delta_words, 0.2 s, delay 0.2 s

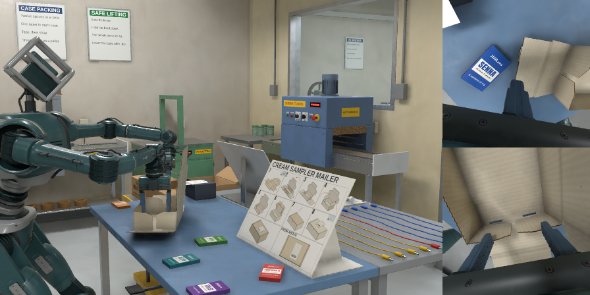R -240 442 1718, 2 100 0, 100 -2 -2, 81. L -239 429 2117, 0 97 -26, -6 -26 -96, 0. Base. Camera 1327, 0 13 99, 100 1 0

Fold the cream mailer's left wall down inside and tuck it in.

R down 9 near 1 tipleft 1 open 1 L right 4 down 63 away 15 tipnear 5 ccw 2 tipleft 1 B500500500
